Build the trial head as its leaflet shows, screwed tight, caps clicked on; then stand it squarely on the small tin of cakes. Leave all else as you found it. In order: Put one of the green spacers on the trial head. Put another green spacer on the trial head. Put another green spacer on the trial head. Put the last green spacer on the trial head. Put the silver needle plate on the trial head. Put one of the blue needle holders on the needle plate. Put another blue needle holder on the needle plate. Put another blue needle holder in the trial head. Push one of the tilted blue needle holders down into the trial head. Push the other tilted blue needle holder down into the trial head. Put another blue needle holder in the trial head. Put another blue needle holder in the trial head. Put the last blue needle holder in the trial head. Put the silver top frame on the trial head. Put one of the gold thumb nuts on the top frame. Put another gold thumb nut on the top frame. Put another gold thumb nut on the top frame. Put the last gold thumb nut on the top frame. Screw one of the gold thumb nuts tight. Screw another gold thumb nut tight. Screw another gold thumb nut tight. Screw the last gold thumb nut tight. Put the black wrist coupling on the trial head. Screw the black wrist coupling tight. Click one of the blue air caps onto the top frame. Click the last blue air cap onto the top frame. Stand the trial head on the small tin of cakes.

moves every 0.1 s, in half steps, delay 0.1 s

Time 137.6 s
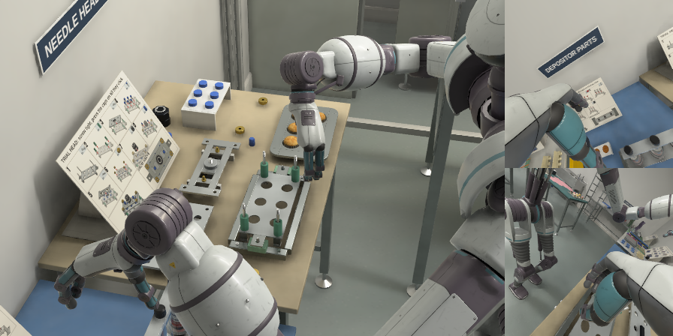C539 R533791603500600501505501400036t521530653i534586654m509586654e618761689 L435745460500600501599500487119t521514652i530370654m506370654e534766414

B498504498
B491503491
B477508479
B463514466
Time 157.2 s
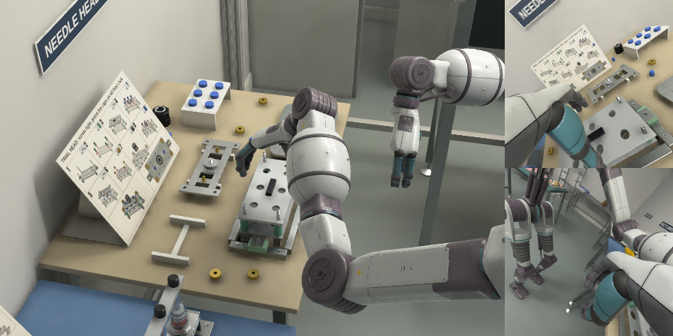C539 R589791596500600500472500404036t521530653i534586654m509586654e697761648 L508797611502600497597497476119t522514652i530370653m506370655e540774495

hold
hold
B501500501
B506496507
B516489520
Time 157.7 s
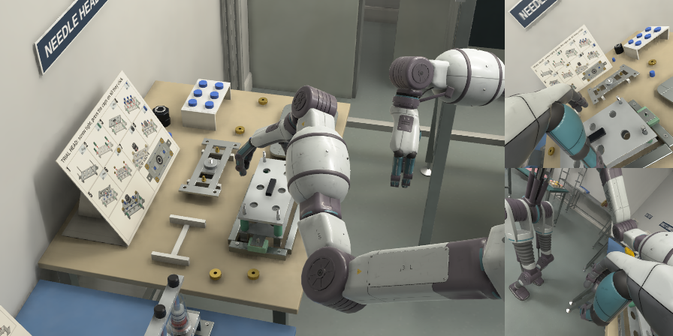C539 R589791596500600500473500404036t521530653i534586654m509586654e697761649 L507796610502600497597497476119t522514652i530370653m506370655e540774495

B528482534
B538476545
B544472552
L495506504 B547470555
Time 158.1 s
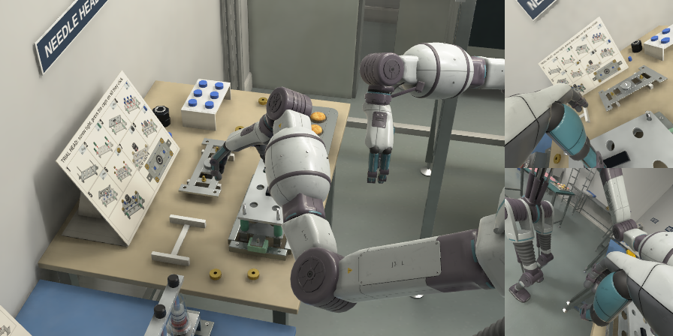C539 R570791601500600501483501401036t521530653i534586654m509586654e676761663 L487796607502600497599497487119t522514652i530370653m506370655e533774495

B546471555
B541475550
B533479541
B523485529
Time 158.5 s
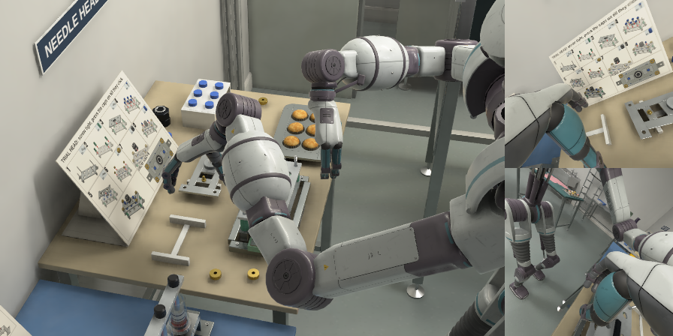C539 R541791606500600500499500400036t521530653i534586654m509586654e635761683 L459797598503600497600497503119t522514652i530370653m506370655e522774495

B512492515
hold
hold
hold
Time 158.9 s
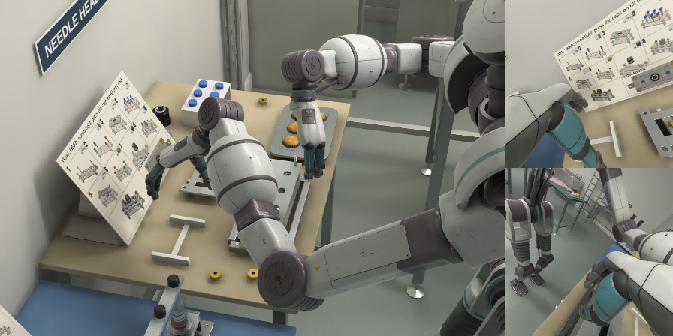C539 R534791606500600500503500400036t521530653i534586654m509586654e621761689 L452797595504600498600496507119t522514652i530370653m506370655e518774494

hold
hold
hold
hold
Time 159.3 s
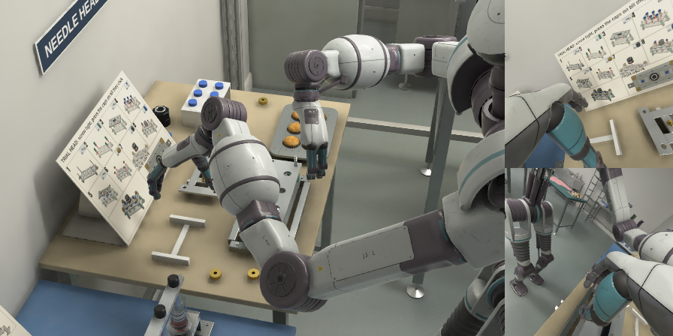C539 R534791606500600500503500400036t521530653i534586654m509586654e622761688 L452797595503600498600497507119t522514652i530370653m506370655e519774494

hold
hold
hold
Rt500498500i500503501m500499500
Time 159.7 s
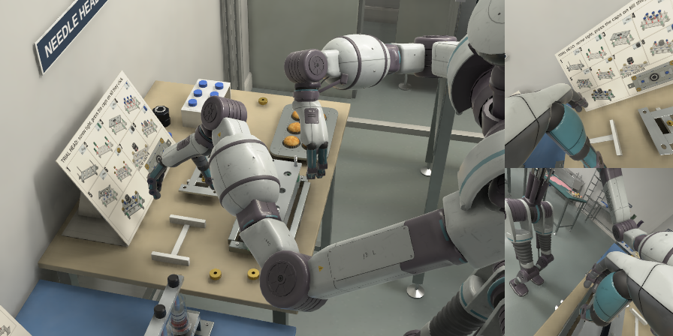C539 R535791606500600500503500400036t521530653i534586654m509586654e621761688 L453796595503600498600497507119t522514652i530370653m506370655e518774494

Rt500488502i498515503m499488493
Rt501477502i496530502m498471469
Rt501465499i493531499m499472452
Rt501472498i491523497m500485457
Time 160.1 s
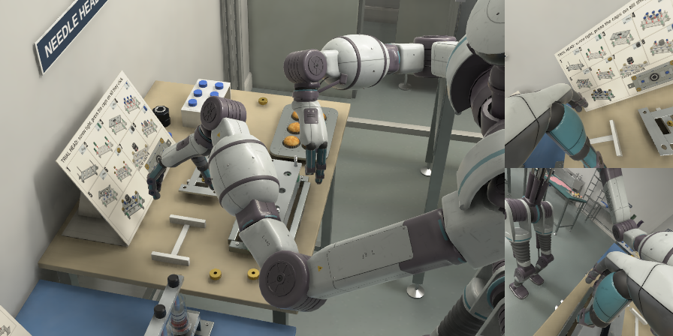C539 R534791606500600500503500400048t521518655i532602657m508570643e621761688 L452797595503600498600497507119t522514652i530370653m506370655e518774494

Rt500481497i492515496m501495474
Rt499490498m501498489
Rm501499493
Rt500498499m500501495
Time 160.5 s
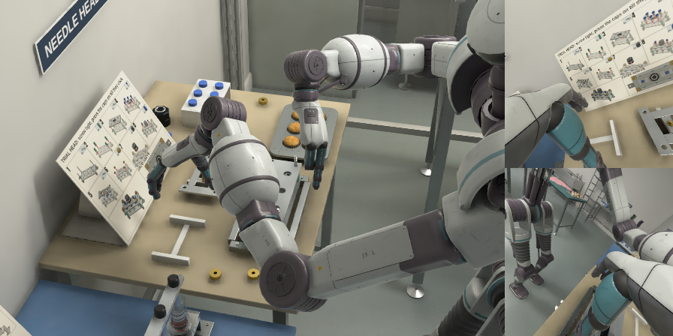C539 R535791606500600500503500400083t521487652i522628653m508553597e621761688 L452797595503600498600497507119t522514652i530370653m506370655e518774494

Rm500501497
hold
Rt500499500e500516493
Re500538478
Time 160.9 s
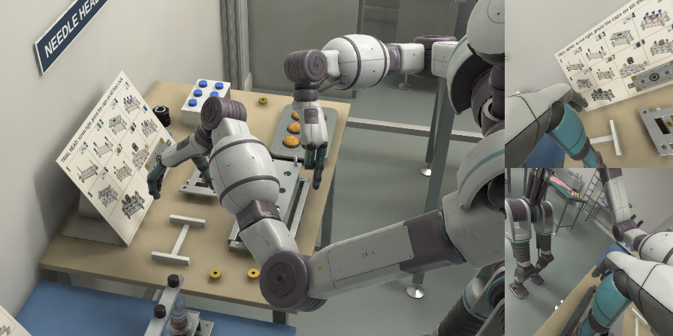C539 R535791606500600500503500400084t521487651i522628653m508554593e621761688 L452797595503600498600497507119t522514652i530370653m506370655e518774494

Re501552469
Re498554466
R502502501e496552466
Re497534479
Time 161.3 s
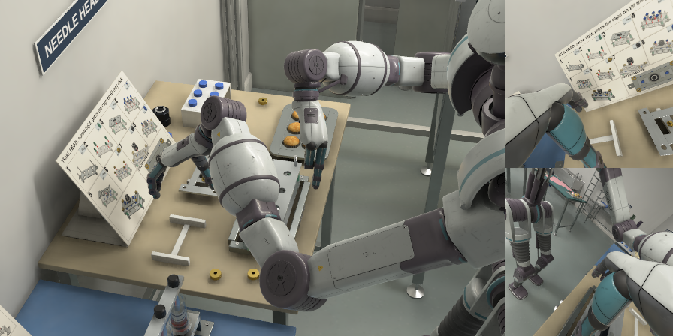C539 R535791606500600500503500400085t521486652i522629653m508554593e622771683 L452797595503600498600497507119t522514652i530370653m506370655e519773494

hold
hold
hold
hold
hold
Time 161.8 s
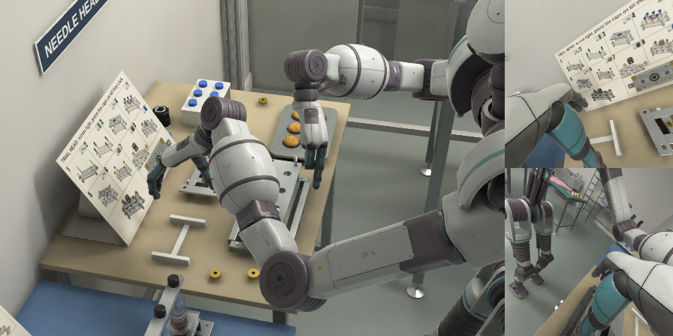C539 R535791606500600500503500400085t521486652i522629653m508554593e621775680 L452797595503600498600497507119t522514652i530370653m506370655e518774494

R486502522500506500500t500506501i500499500
R469504544500512500500t500509501i500495501
R455506566498518499500t500511501i500493501
R445508581499522502500t500511501i500494500
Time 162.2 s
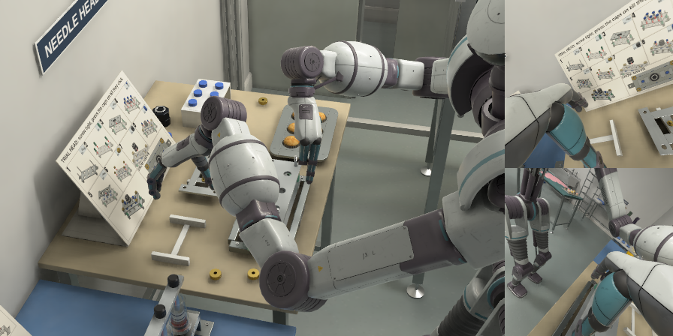C539 R530791612500600500497500400074t521493653i522621655m508554593e622774681 L452797595503600498600497507119t522514652i530370653m506370655e518774494

R440508590499526502500t500511500i500494499
R439508591500526500500t500511500i500494498
R436508592502526501500t500510499i499494499
R436508592501526503500t500510495i499493500
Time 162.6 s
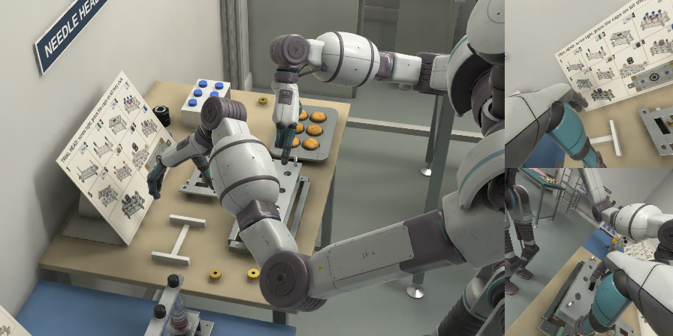C539 R517793631500600499479499402056t521507653i522612655m508554593e622772682 L452797595503600498600497507119t522514652i530370653m506370655e518774494

R438510593501526503500t502511488i500491496
R438510593501526503500t502511483i501489490e476500496
R436508592501526503500t502507486i502490485
R436508592502526501500t501506492i503491485
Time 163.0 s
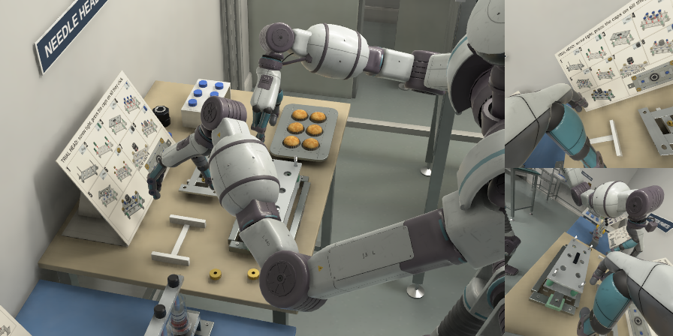C539 R505795649500600498462498407037t523520642i522601650m508554593e617771682 L452797595503600498600497507119t522514652i530370653m506370655e518774494

R436508592502526501500t500507497i502491491
R437508590501526503500t500502498i500500501
R437510590501526503500t500503499i500500502m500500498
R436510592503526502500t500497500i500499498m501500500
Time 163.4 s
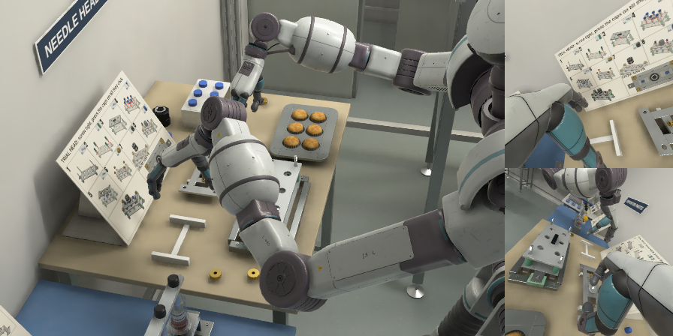C539 R489797671499600497443497418025t524527633i524592638m508554593e609770682 L452797595503600498600497507119t522514652i530370653m506370655e518774494

R436508592503526502500t500501500i501498496m500500501
R434508591502526501500t500502500i500498498m500500501
R434510591502526501500i500497500
R434508591503526502500t500501499i500497499m500500499
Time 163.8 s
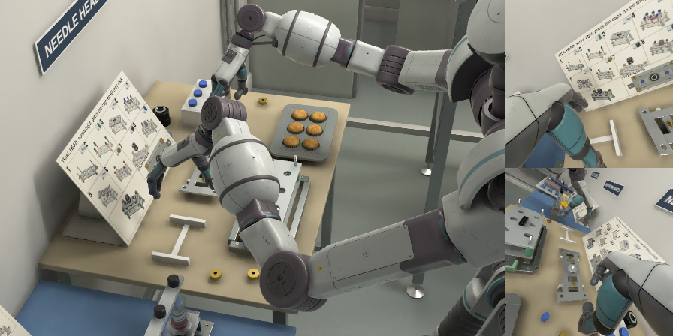C539 R475799691499600496428496430023t524528633i525589635m509554593e597767680 L452797595503600498600497507119t522514652i530370653m506370655e518774494

R437508586503526502500t500499500i500499500m499500500
R443508580503524502500t500499500i500499500m499500500
R454506563503520502500t501502500i501496499m500500498
R466504545503514502500t501500500i500499500m501500500
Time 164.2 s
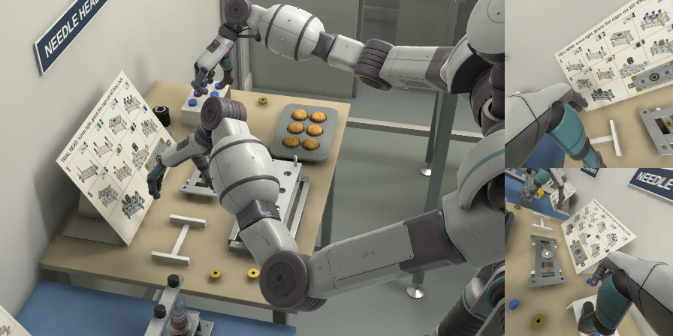C539 R462801709498600496417496444022t524528633i525587635m508554593e582760677 L452797595503600498600497507119t522514652i530370653m506370655e518774494

R482502524t500501500
R493500507
hold
R500498500502502501500
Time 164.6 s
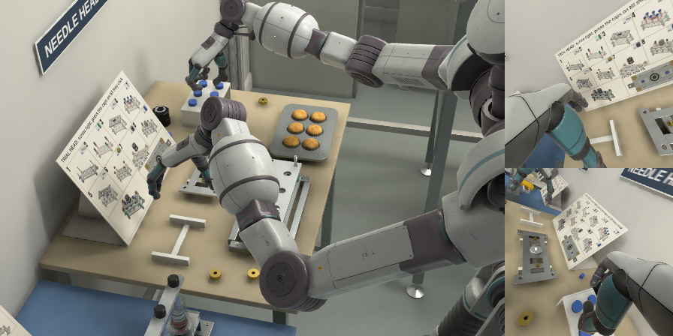C539 R459801714497600497415496448020t524530633i525586635m509554593e576757676 L452797595503600498600497507119t522514652i530370653m506370655e518774494

R500500500
R500500500500500500500
hold
hold
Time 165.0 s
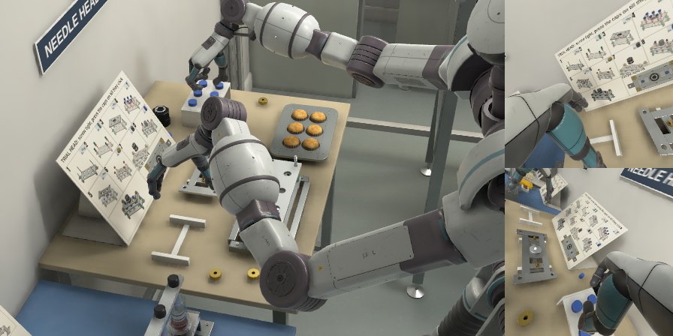C539 R459801714496600498414496448020t524530633i525586635m509554593e576757676 L452797595503600498600497507119t522514652i530370653m506370655e518774494

R499522502500496500500
R498546503500492500500
R498566503500488500500
R496570502500488500500
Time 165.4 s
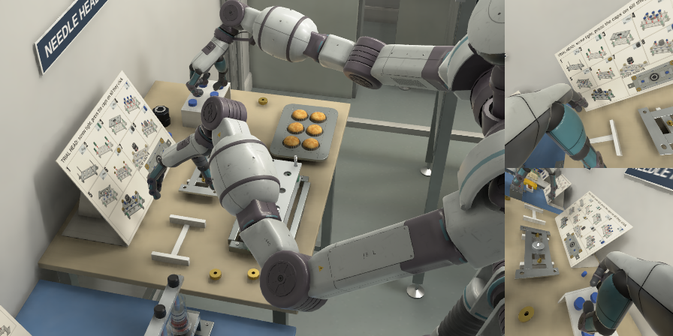C539 R459808714496600497417496445020t524530633i525586635m509554593e574757675 L453797595503600498600497507119t522514652i530370653m506370655e518774494

R497560501
R500542500
R500522500
hold
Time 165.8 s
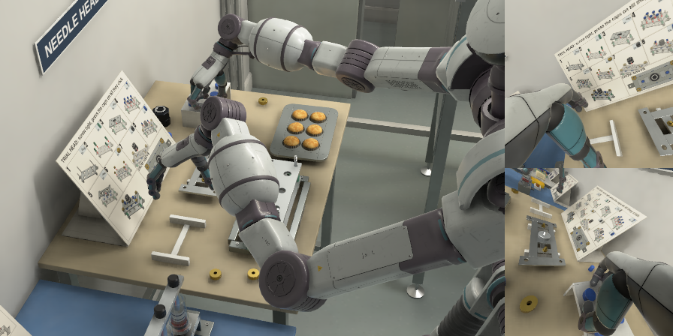C539 R458819715497600497419495441020t524530633i525586635m509554593e569757671 L452797595503600498600497507119t522514652i530370653m506370655e518774494

hold
hold
hold
Rt500500501
R502502501t500501501i500498500
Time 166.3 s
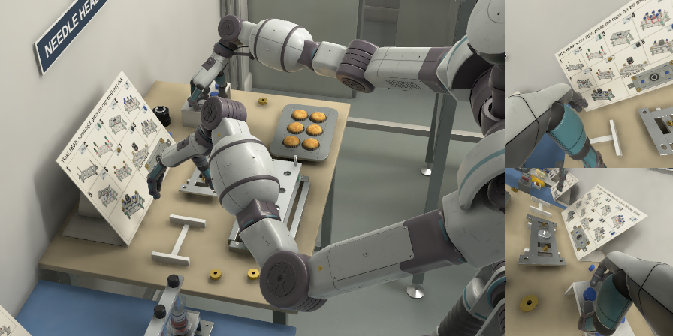C539 R458819715497600498419496442020t524530633i525586635m509554593e569758671 L452797595503600498600497507119t522514652i530370653m506370655e518774494

Rt500505500i501495500
hold
Ri500495500
R498502499i500495500
Rt500501500i500495500
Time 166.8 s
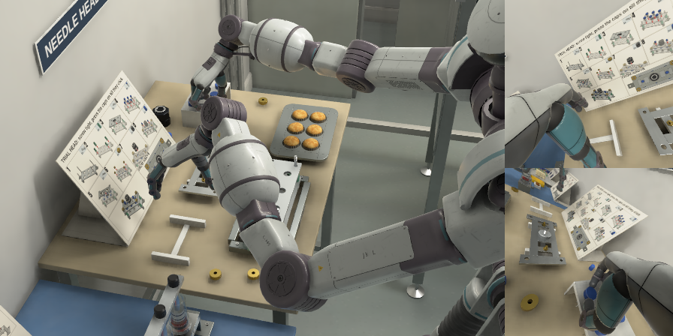C539 R459819715497600498419496442014t524534633i526582635m509554593e569758671 L453797595503600498600497507119t522514652i530370653m506370655e518774494

Rt500499500i500499499
Rt500501499i500499498m500500496
Ri500499499
Rt501503499i501496499m500500496
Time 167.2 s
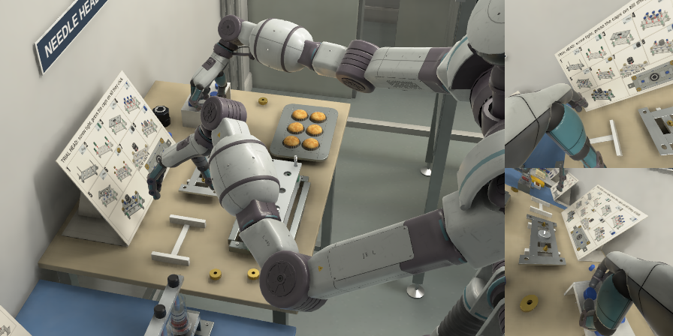C539 R458819715497600498419496442013t524534633i526579635m509554592e569758671 L452797595503600498600497507119t522514652i530370653m506370655e518774494

Rm500500496
Rm500500496
Rt500502500m500500496
Rm500500496
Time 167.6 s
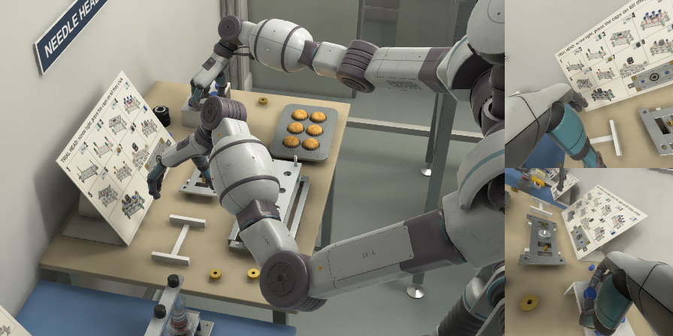C539 R459819715497600497419496442011t525535632i527579635m509554586e569758671 L452797595503600498600497507119t522514652i530370653m506370655e518774494

hold
Rm500501497
R500498500
R500492500
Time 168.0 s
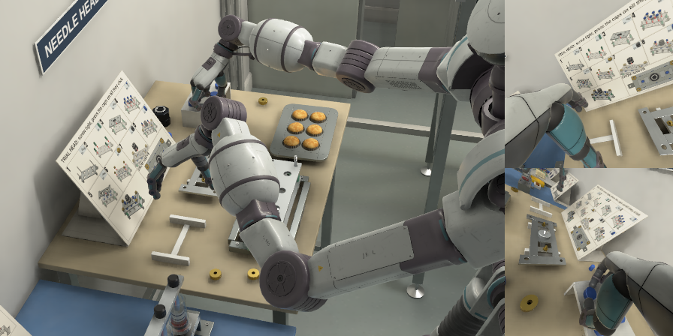C539 R458819715497600498419496442011t525535633i527579635m509555582e569758671 L452797595503600498600497507119t522514652i530370653m506370655e518774494

R500482500
R500478500
R500484500
hold
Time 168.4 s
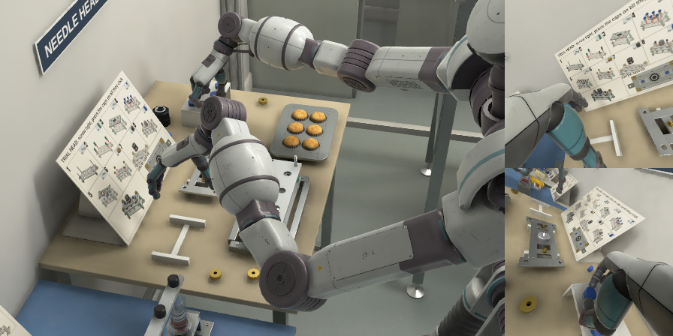C539 R458816715497600498419496442012t524535633i527579635m509555581e570757672 L452797595503600498600497507119t522514652i530370653m506370655e518774494

hold
hold
hold
R500478500t500503499 L505498477500506500500
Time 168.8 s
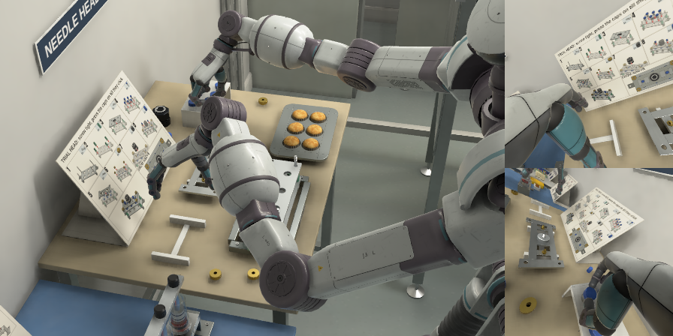C539 R458816715497600497419496442012t524535633i527579635m509555581e570757672 L452797595503600498600497507119t522514652i530370653m506370655e518774494

R500456500t500504498i500495498m500500499 L511498450502512501500
R502432497 L515498422502518501500
R505422489500498500500t501505498i501494498m500500499 L519496405502524501500
R512426474500494500500t500505499 L521494397503526499500e511512376
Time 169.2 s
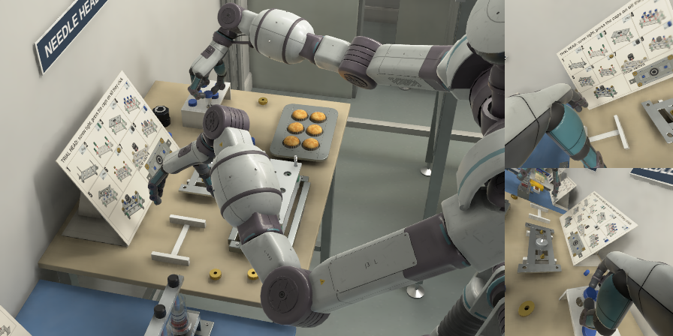C539 R458807715497600497419496442011t524536633i526579635m509555580e571756674 L454796586502600498600498498119t522514652i530370653m506370655e519777483

R519440453500492500500m500500499 L522496395503526499500
R527462429498488499500i501494498 L521498394501526498500
R535474413498486499500 L521496394501526498500
R537484402498484499500 L520494399502526501500e532492380
